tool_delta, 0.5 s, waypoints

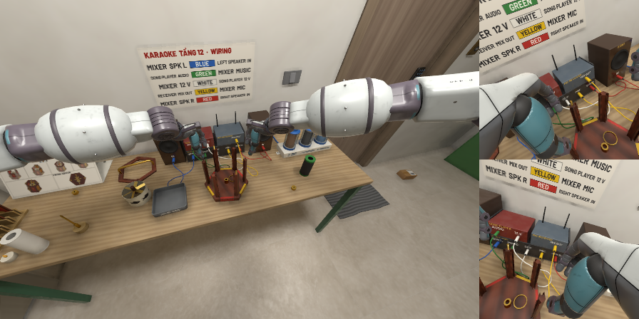R 48 478 563, -26 97 -3, -8 1 100, 52, tips 22 22 153, 30 95 155, 6 95 154. L -171 480 548, 25 97 2, 9 0 -100, 54, tips 21 -21 153, 30 -95 154, 6 -95 155. Base. Head 0 45. Camera 742, 0 71 71, 100 0 0

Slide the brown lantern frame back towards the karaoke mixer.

R514500462501500500501t499499500i500501500m500499500 L514499461500500500499t500501500i500500500m500500500 B500500500 E500500
